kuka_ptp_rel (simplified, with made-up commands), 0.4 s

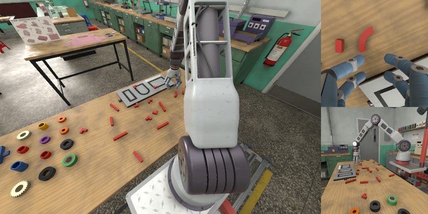R joints 34 43 97 1 38 -100, 775 -335 56, 4 -1 -100, 42 91 0, 35, tips 18 -25 146, 18 26 147, -18 25 147, -18 -25 147. Torso joints 424. Base. Head -36 47. Camera 270 143 574, 55 -40 -74, -59 -81 0

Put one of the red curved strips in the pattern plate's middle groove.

PTP_REL {A1 2.62, A2 0.49, A3 2.33, A4 0.46, A5 -3.01, A6 1.06}
GRIP(34.5)
